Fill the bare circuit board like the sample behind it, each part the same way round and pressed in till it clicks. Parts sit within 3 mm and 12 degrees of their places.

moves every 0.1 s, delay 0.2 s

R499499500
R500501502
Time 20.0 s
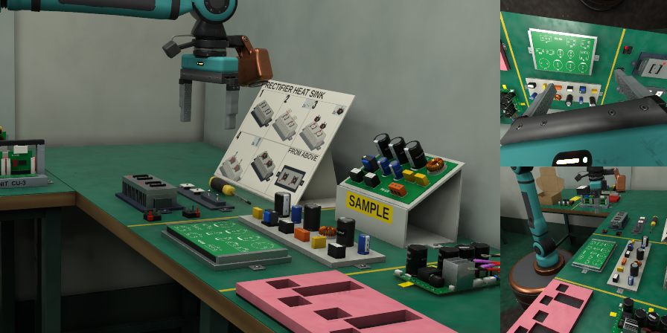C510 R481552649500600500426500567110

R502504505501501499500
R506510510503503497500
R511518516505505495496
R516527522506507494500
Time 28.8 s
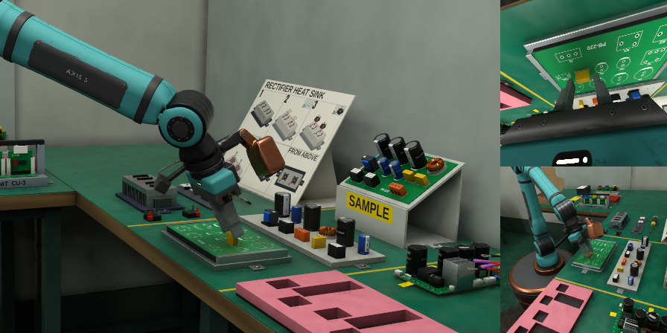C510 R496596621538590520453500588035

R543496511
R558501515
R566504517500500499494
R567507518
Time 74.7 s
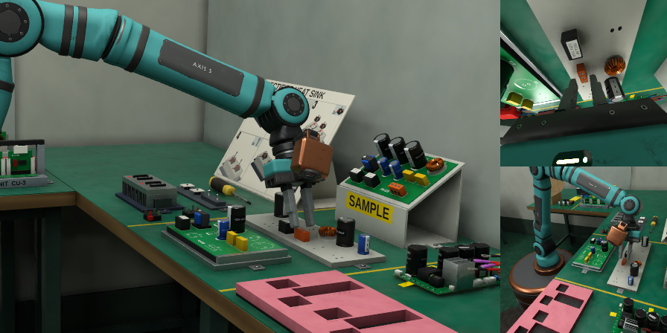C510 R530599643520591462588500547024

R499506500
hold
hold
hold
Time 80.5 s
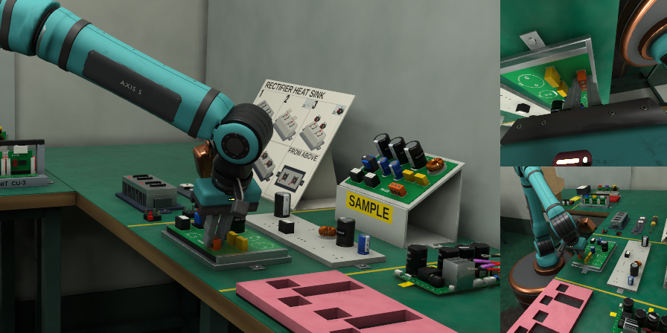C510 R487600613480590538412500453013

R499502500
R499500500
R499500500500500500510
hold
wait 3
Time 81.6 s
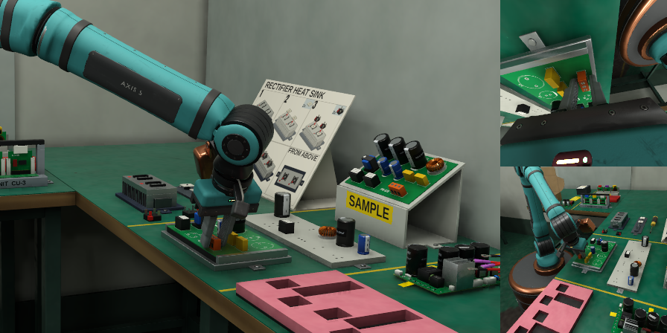C510 R487601613480590538412500453023

R507472501500504500500
R519473503500511500500
R532477506500517500500
R546486509500525500500
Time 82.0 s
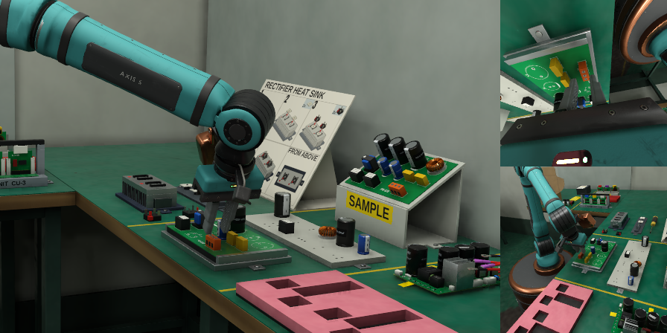C510 R489593613481590538410500456023

R556493511501530500500
R565498511501535499500
R571499512501538499503
R575499513500541499500
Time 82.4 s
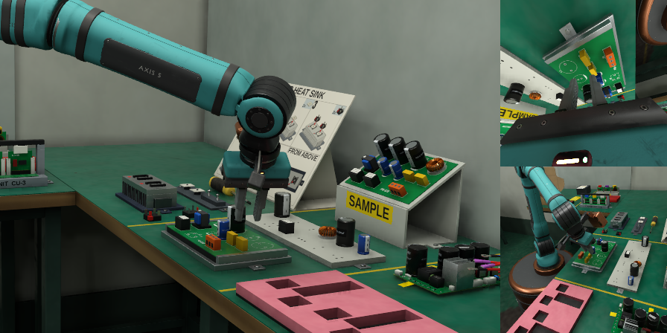C510 R505589616492590542401499484023

R576500513500541499506
R574503513501540498500
R570505512501538498500
R562507511501534498500
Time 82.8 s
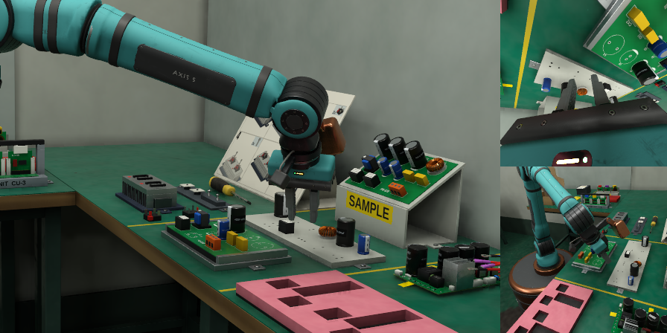C510 R531589621512590541405499531029

R554508510500529498503
R540507507500522499500
R528505505500516499500
R515502502
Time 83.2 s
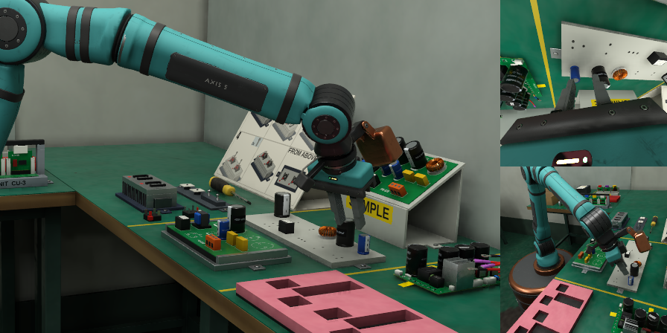C510 R552592624528590534424499565032

hold
hold
R499499500
hold
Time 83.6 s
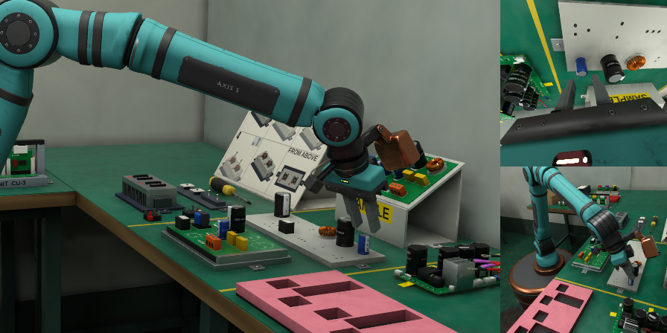C510 R558593625531590531431499572032

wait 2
R498507500
R498514500
R498519500
R499518500
R499513500
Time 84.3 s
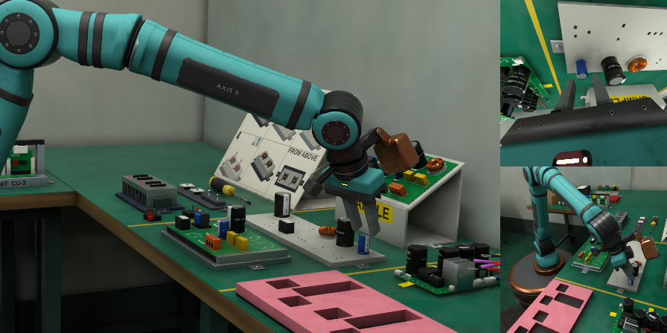C510 R558596625531590531431500572032

R499508500
hold
hold
hold
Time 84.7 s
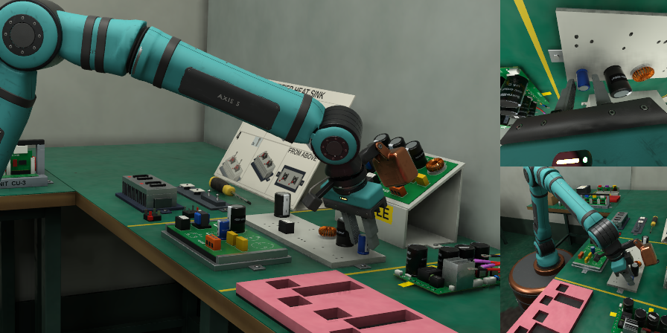C510 R558601626531590531431500572032

R499498499500501499468
hold
hold
R498498500500500500500
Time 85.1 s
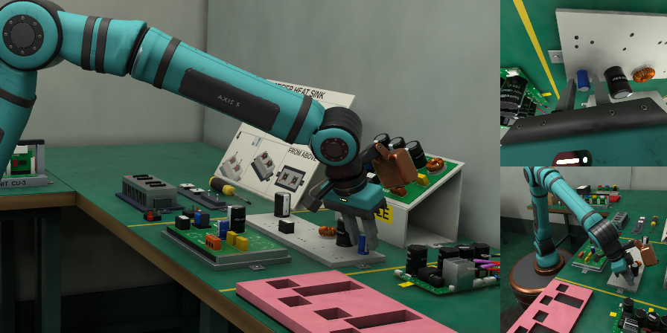C510 R558602625532590531431500572021

hold
hold
R499499500
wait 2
R499489500
R497479500500501500500
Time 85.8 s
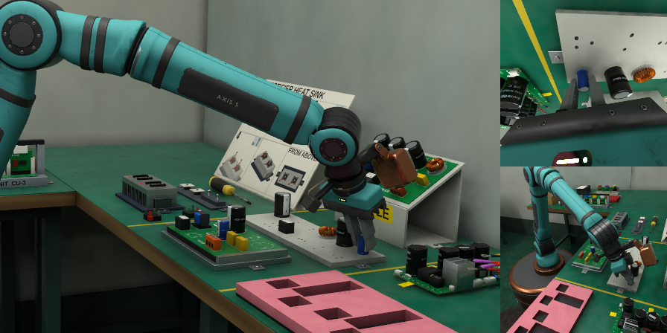C510 R558602625532590530431500573020

R489464502500506500500
R478455503500513500500
R464453506500522500500
R453457508499529500500
